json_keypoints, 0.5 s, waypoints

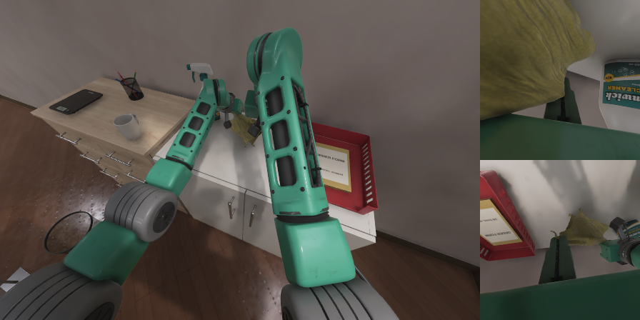R 662 106 322, 36 7 -93, -17 98 0, 2. L 845 286 213, 68 0 -74, -6 100 -6, 2. Base. Head 23 52. Camera 269 29 660, 57 24 -79, 38 -92 0
{"right": {"points": [618.6, 97.9, 433.6, 663.6, 95.0, 321.9, 659.8, 116.7, 322.0]}, "left": {"points": [763.4, 286.4, 301.1, 843.9, 297.1, 212.1, 845.2, 274.9, 213.4]}, "base": [0.0, 0.0, 0.000], "head": [0.393, 0.906]}

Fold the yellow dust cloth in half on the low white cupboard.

{"right": {"points": [618.6, 98.0, 434.0, 663.4, 96.1, 322.2, 660.0, 115.8, 322.3]}, "left": {"points": [762.5, 288.3, 316.4, 844.3, 300.2, 228.5, 845.8, 275.8, 229.9]}, "base": [0.1, 0.2, 0.000]}
